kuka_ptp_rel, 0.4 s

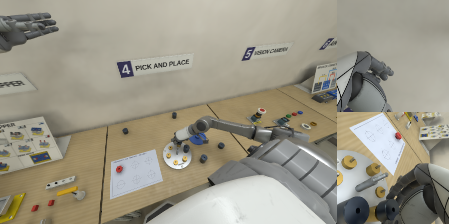R joints -2 62 -26 107 -101 41 113, 434 -302 80, 28 -8 -96, 26 96 -1, 33, tips 14 26 134, 25 75 135, 6 74 135, -11 47 60. L joints 58 47 -20 109 76 -37 99, 694 76 713, -6 -99 9, -100 7 1, 104, tips 9 10 133, 25 -112 135, 7 -113 135, -11 -113 131. Torso joints 900. Camera 126 -41 761, 61 -35 -71, -49 -87 0

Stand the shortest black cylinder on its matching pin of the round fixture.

R: PTP_REL {A1 -0.11, A2 -0.89, A3 -0.55, A4 -1.23, A5 -0.03, A6 -0.53, A7 -1.26}
R: GRIP(18.1)
